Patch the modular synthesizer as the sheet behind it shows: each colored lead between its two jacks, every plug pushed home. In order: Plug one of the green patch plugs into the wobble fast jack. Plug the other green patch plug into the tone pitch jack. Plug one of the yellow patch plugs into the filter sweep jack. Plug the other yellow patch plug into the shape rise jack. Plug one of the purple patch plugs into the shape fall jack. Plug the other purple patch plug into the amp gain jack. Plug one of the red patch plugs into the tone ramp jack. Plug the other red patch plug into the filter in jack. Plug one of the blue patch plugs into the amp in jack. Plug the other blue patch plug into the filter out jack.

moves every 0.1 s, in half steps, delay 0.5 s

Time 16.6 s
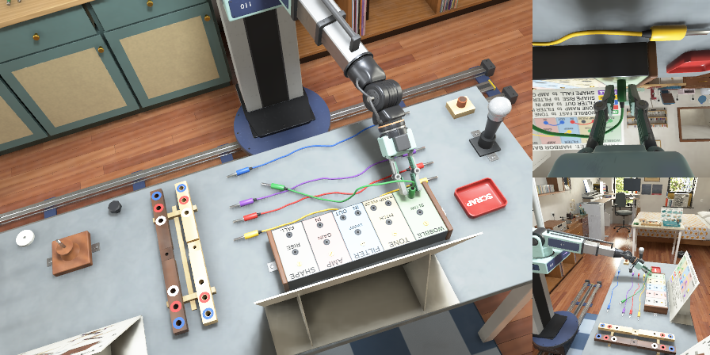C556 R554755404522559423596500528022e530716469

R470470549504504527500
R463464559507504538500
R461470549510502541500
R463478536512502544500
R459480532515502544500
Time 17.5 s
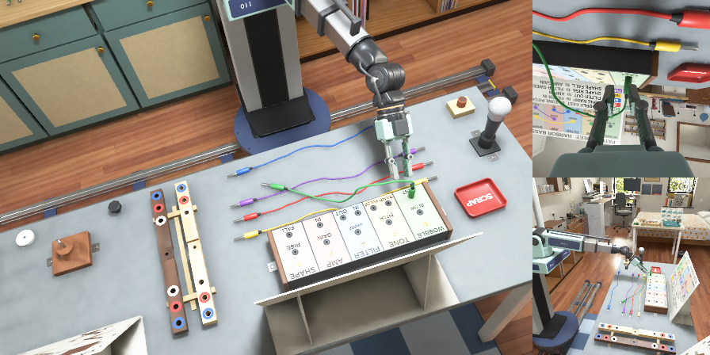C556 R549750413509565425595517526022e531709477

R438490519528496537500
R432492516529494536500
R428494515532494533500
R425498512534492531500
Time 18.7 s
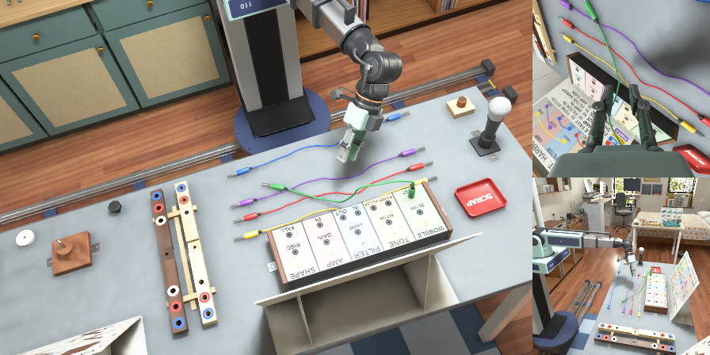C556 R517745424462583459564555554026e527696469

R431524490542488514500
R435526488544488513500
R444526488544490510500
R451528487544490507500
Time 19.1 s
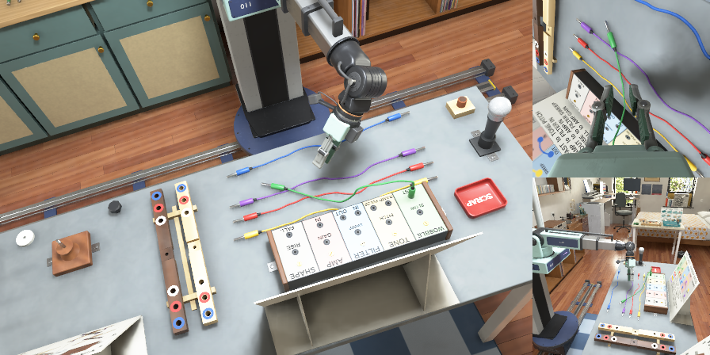C556 R502747423453585476552548571026e519697460

R458530488544490505500
R465534490544490502500
R475534491534494500500
R486530494523496497500
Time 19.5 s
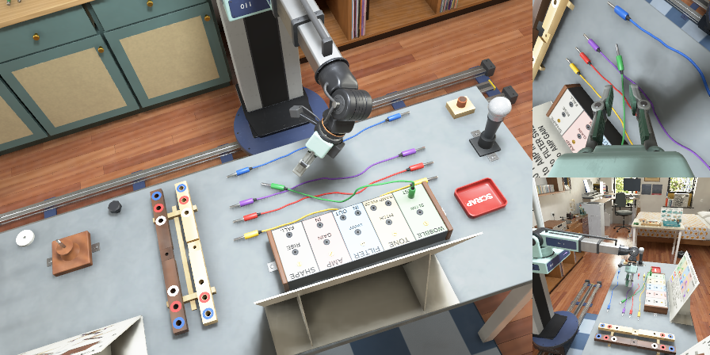C556 R489751421447584494542532585026e512701448

R494518497
hold
hold
hold
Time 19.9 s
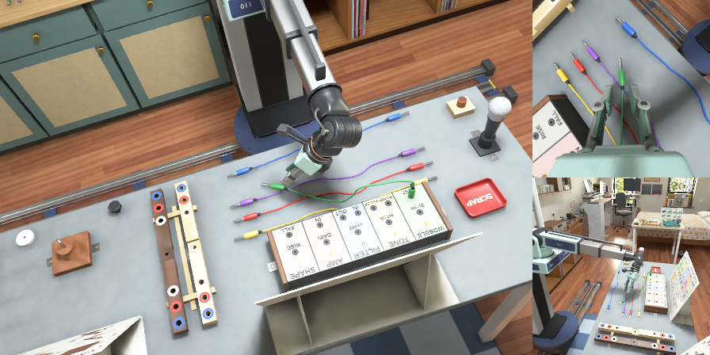C556 R481757419444582513536510593026e507707436

R483528511500498500500
R469550520500496500500
R473548529
R490526530
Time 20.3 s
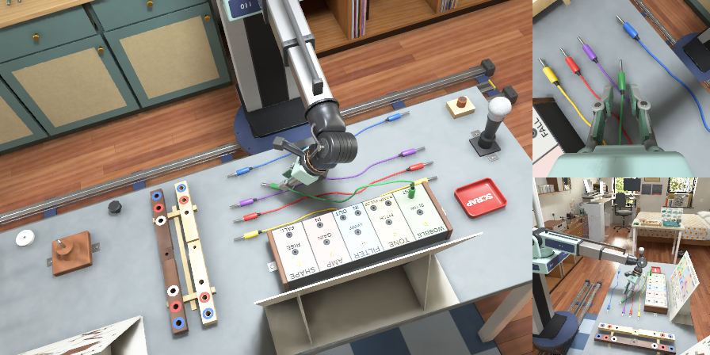C556 R480760418444581520534500594026e505711431

R503510523500498500500
R506506514
R503512509
R503516506
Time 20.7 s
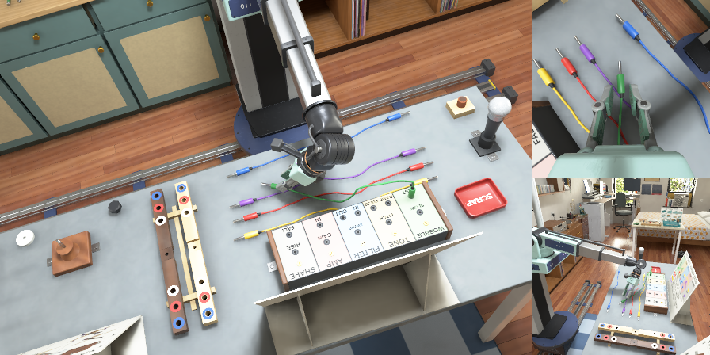C556 R477764420444581520533500594026e503714433

R501516504501500499473
hold
hold
hold
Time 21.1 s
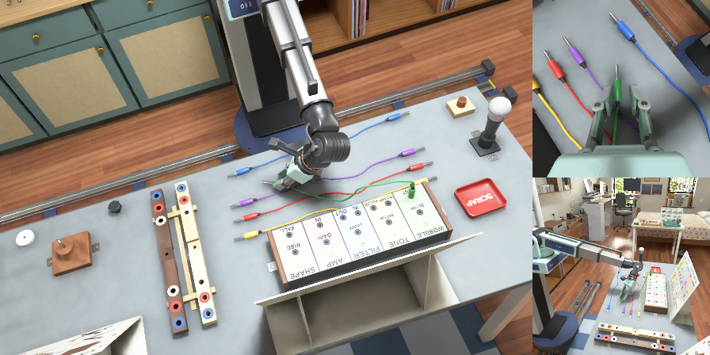C556 R476767424443580518532500595027e502717437

hold
hold
hold
hold
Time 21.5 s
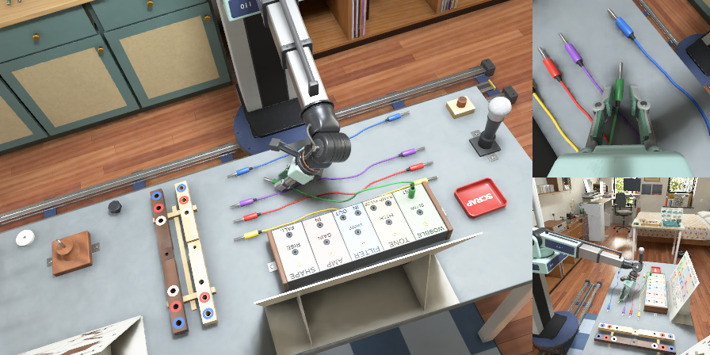C556 R476770424443580518531501595020e502718438

R507468499487504501500
R516438496473506501500
R527424493462508501500
R531432489458510500500
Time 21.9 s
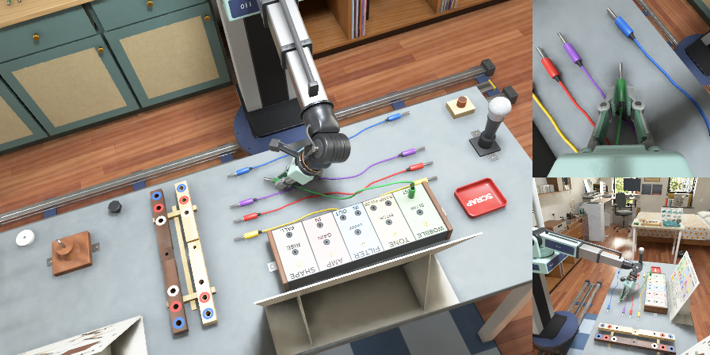C556 R476770425444581519531500595013e502718438

R540442483456510495500
R544446479456512493500
R551448475456512490500
R558452471456512487500
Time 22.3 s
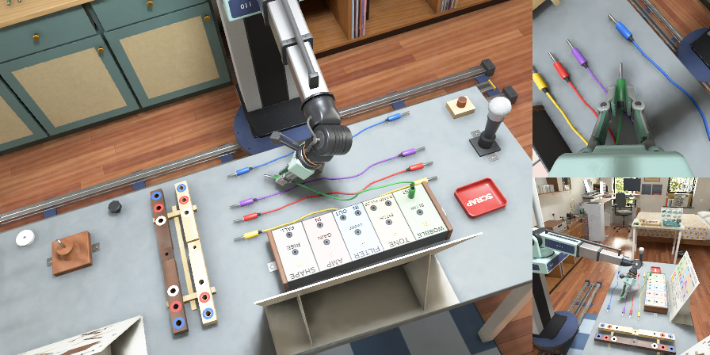C556 R478763424444582512534509594013e503714440

R565454467456514484500
R568456464458514483500
R574460461459514481500
R574464458461512480500
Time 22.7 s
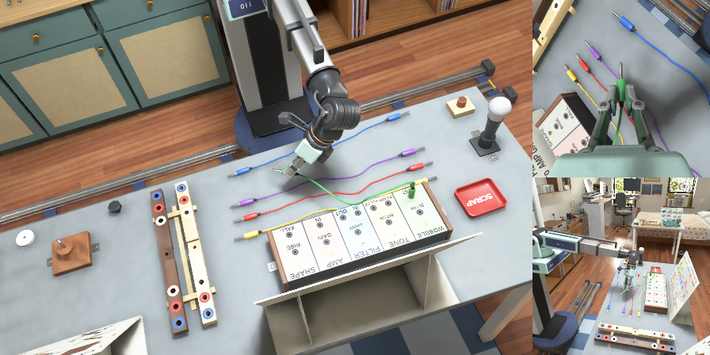C556 R485753421446584494541532586013e507703447

R575470457461512477500
R575472457462510476500
R574476458463510474500
R572480460463510471500
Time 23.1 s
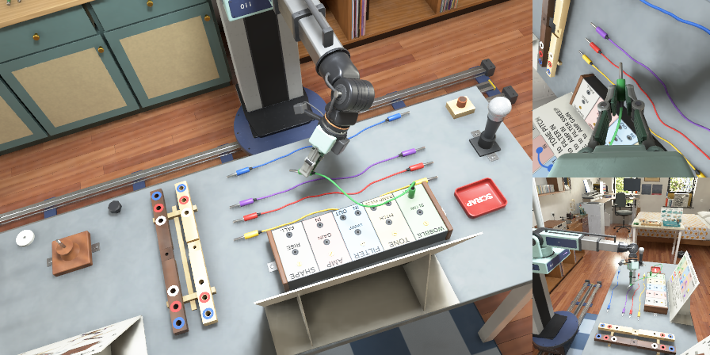C556 R496744415453585476551548571013e513695452

R567486460465510470500
R564490459466508469500
R561494462469506466500
R555498465471504464500
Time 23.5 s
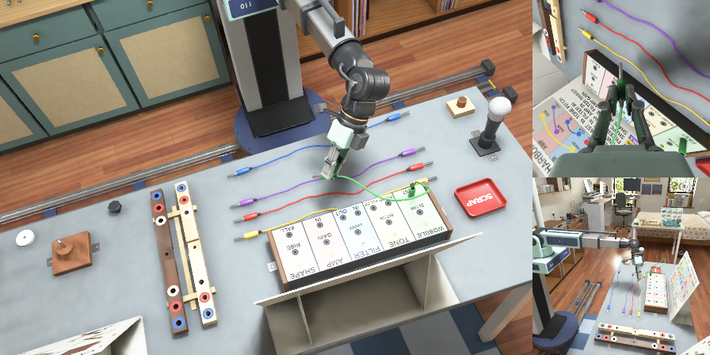C556 R509739408462583460563555555013e520691453

R550500468472504463500
R545504469473504462500
R543506472476502459500
R538508473478500457500
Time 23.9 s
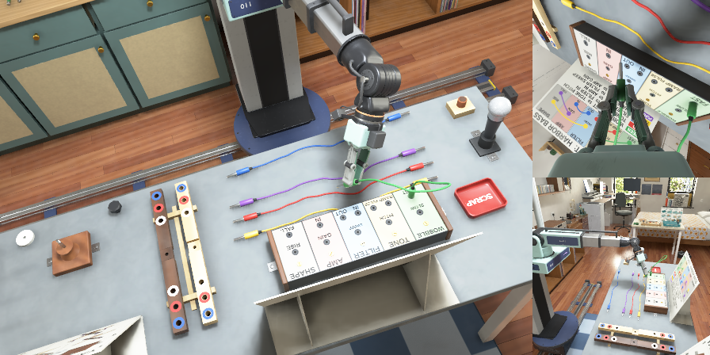C556 R521736401474579445575553539013e525690455

R533510476482500456500
R528514478485500456500
R524516479486498455500
R523520480489496457500
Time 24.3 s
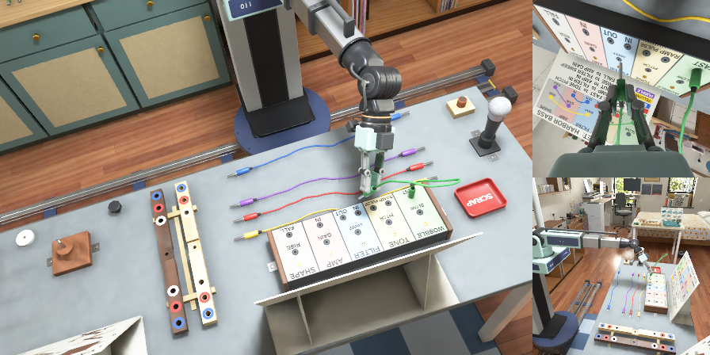C556 R530737395489573432587540529013e526693456

R517522483492496466500
R511522486496498476500
hold
R501508496
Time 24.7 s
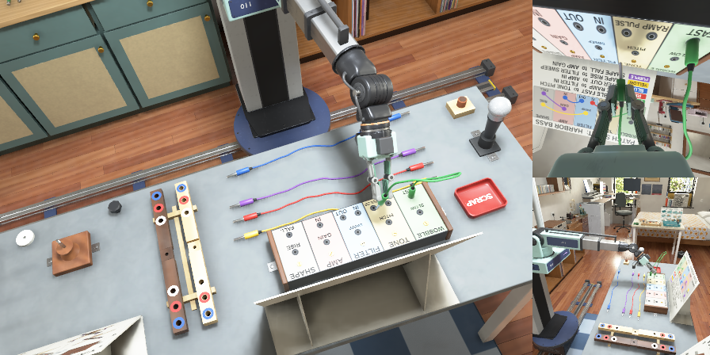C556 R536739390507566425595519525013e522698456

hold
hold
hold
R500514500
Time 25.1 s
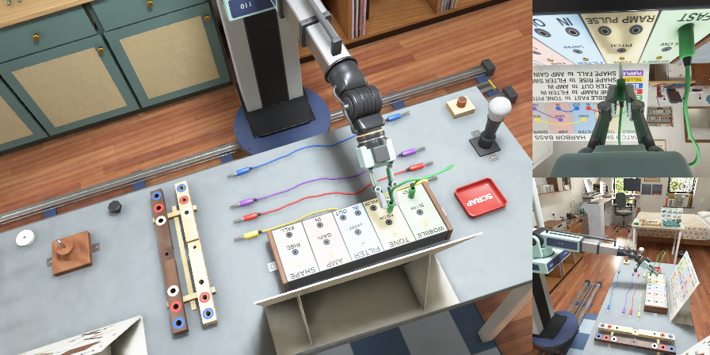C556 R539743388521559422596501527013e518705455

R501526499
R501536499
R501534501
R501524501
hold
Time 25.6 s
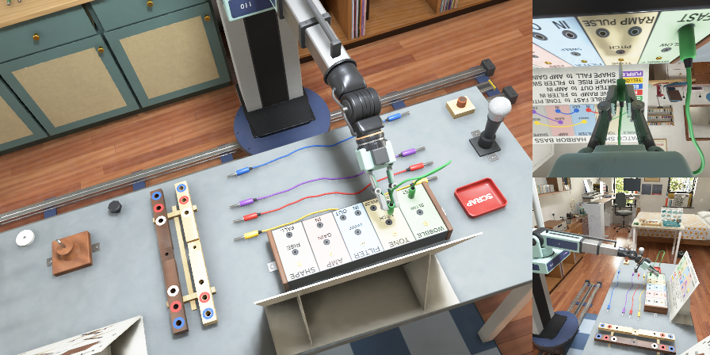C556 R539743387521559422596500527013e518706454

R500504500
hold
hold
R500502500
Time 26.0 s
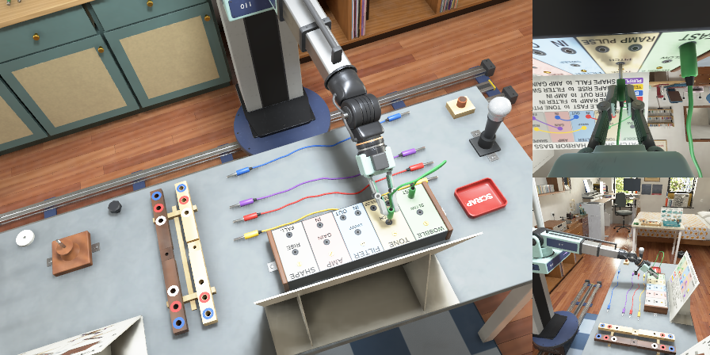C556 R539749387521559422596500526013e518710454

R500516500
R500534500
R500548500
R500554500
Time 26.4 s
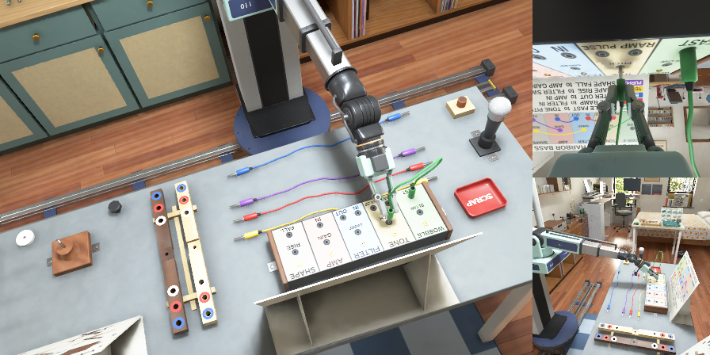C556 R539750387521559422596500527013e518711454

R500546500
hold
R501514499
R501504499
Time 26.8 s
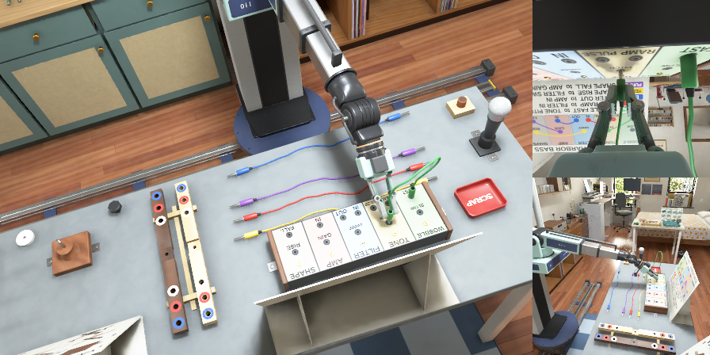C556 R539752387522558422596500527013e518713454

R500502500
R500502500
hold
hold
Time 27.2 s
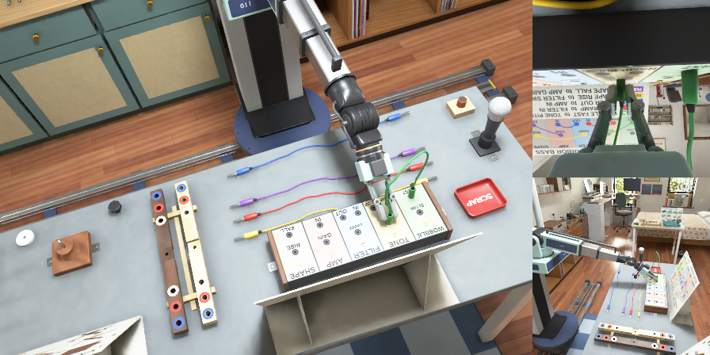C556 R539755387522557421596500527013e518718455

hold
hold
R500502500503500500510
R500502500501500501509
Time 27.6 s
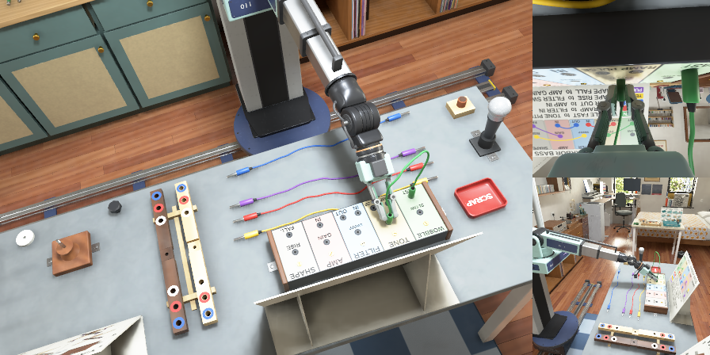C556 R539755387522558422596500527013e518717455

hold
R500502500
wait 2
R486484525503498514500
R471470548504496527500
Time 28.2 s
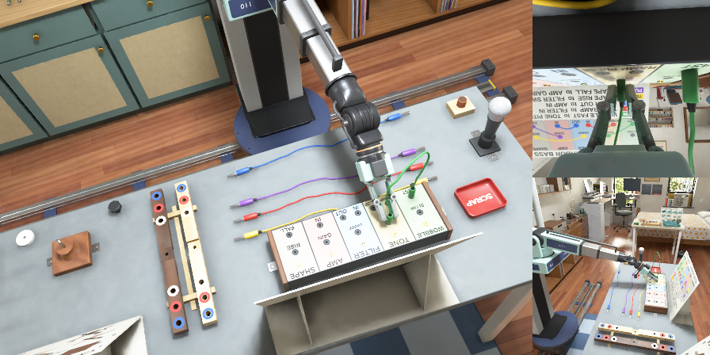C556 R539755387521559422596500527022e518716454

R463464556507494538500
R460470545510492544500
R459478532512490544500
R455480525514490545500
R449482522515488544500
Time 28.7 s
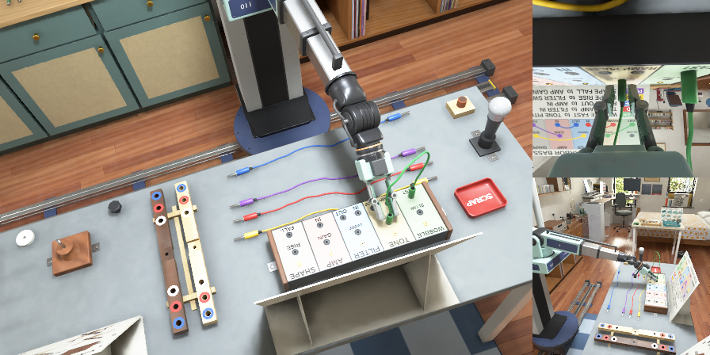C556 R538754389519561423596504527022e518716455

R445484518517488543504
R440486514518486541500
R436488512521484541500
R432490508522484540500
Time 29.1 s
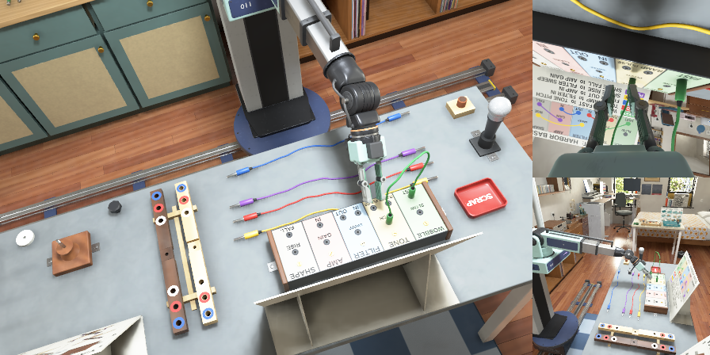C556 R531749397507568427590527533022e517707461

R428492504524482538500
R424496499522480537500
R421498497524478536500
R418500494524478536500
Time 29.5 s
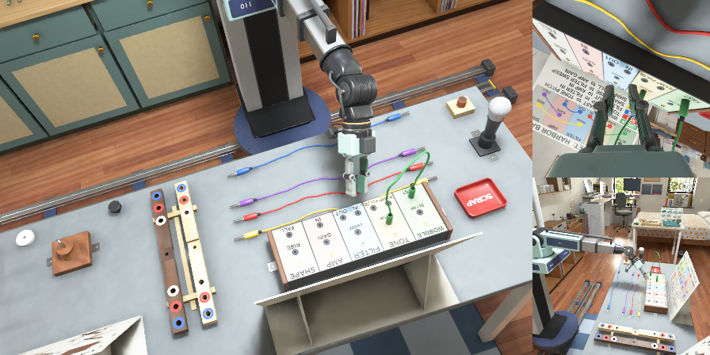C556 R521746400494575434578545544026e516701461

R415502491525478534500
R415504488525478534500
R415506485524476533500
R415510482525476531500
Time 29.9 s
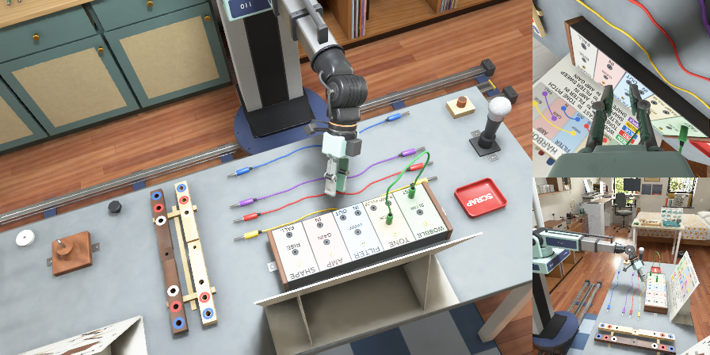C556 R508745401483581444560554559026e511697457

R415514482525474531500
R418516480525474531500
R422516478525474531500
R428518478527476533500
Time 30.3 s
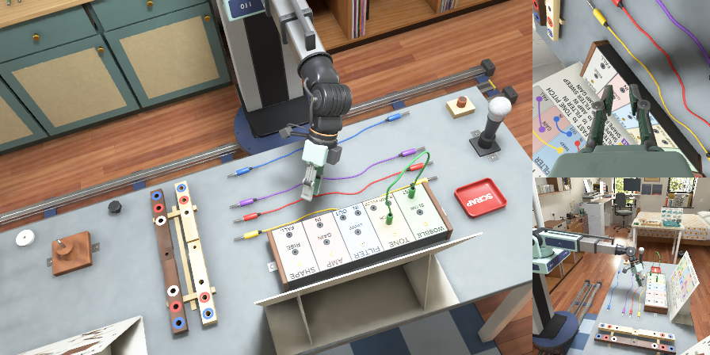C556 R493745399473584453540554574026e503696451

R432520480528476531500
R438522480528476531500
R444524480529476530500
R452526480531478529500
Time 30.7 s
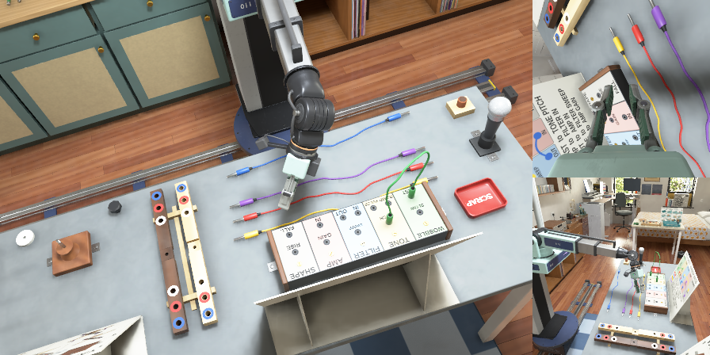C556 R479748396464585461517547586026e495697444

R456526481531480529500
R463528483532480527500
R470530484534480526500
R480530489527486519500
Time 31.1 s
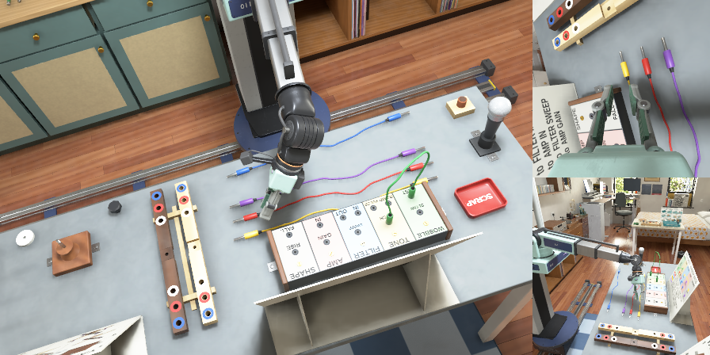C556 R467751392453582469495533594026e490701436

R487528493518492513500
R494520497508496506500
hold
hold
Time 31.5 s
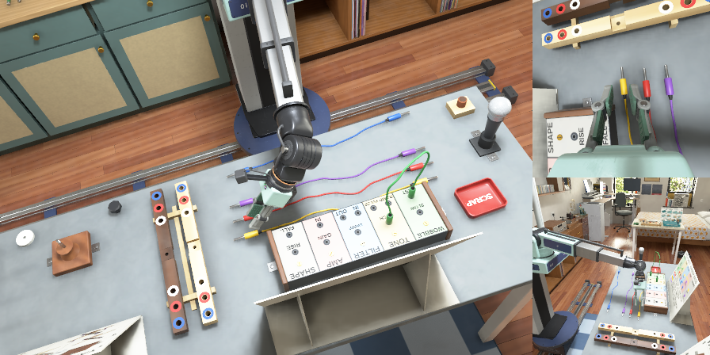C556 R459756389443579478479512597026e488707427

hold
R500508503492500491500
R499518504485498484500
R499534507478498480500
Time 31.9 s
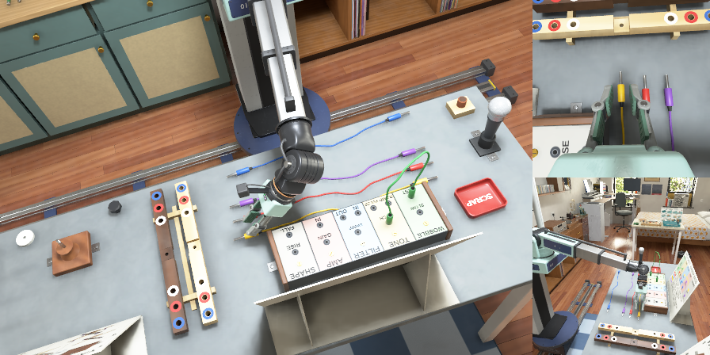C556 R457761388438577483473500596026e489713422

R499544507479498481500
R499534510494498489500
R496518513510498499500
R496506510521500504500
R499504507525500506500
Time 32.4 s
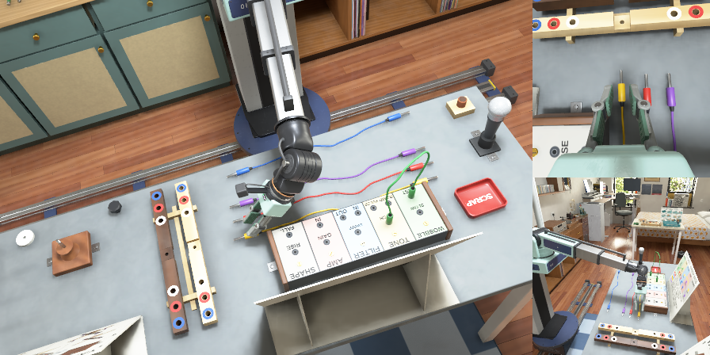C556 R457762388441578479473505596026e487713424

R500508503520500506500
R500514503
R499516504
R497512503503500500473
